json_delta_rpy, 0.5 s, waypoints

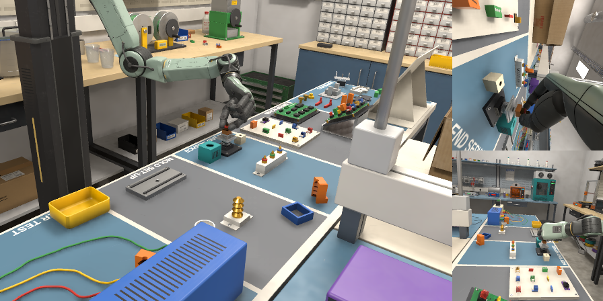R 669 -149 965, -18 -83 -53, 96 -26 8, 4, tips 20 39 149, 21 71 151, 8 52 90, -14 48 80. Camera 1037 -1266 1412, -29 86 -41, 94 34 6

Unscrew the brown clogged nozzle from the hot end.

{"arm": {"position": {"x": -0.4, "y": 0.0, "z": -0.2}, "grip": 0.00, "thumb": {"thumb_x": 7.0, "thumb_y": 50.9, "thumb_z": -27.4}, "index": {"index_x": 10.9, "index_y": -49.5, "index_z": -31.3}, "middle": {"middle_x": 0.0, "middle_y": -0.1, "middle_z": -6.4}, "ring": {"ring_x": -0.1, "ring_y": 0.1, "ring_z": -5.9}}}
